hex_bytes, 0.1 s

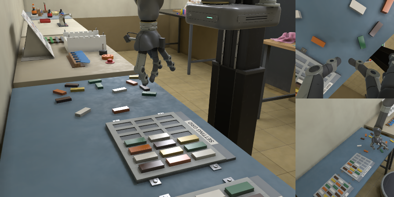R 3 317 1009, 0 100 1, 56 -1 83, 21, tips 0 -23 176, 30 124 157, 0 21 178, -30 124 157. Base. Camera 419, 0 37 93, 100 0 0

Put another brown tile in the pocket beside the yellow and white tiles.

8C18CB8257F07FA8E9DBD800800800800800800800800800800800800800800800
